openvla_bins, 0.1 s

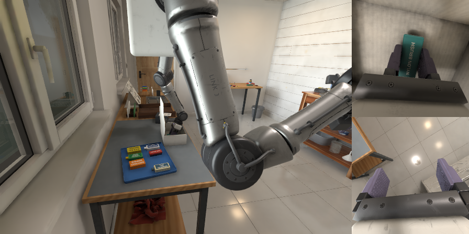R 434 26 499, 20 54 82, 98 -2 -22, 94. L -29 137 1284, -43 87 24, -19 -35 92, 34. Base. Camera 605, 2 -94 -35

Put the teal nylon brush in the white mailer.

128 128 128 128 128 128 255 128 128 128 128 128 128 168 128 128 128
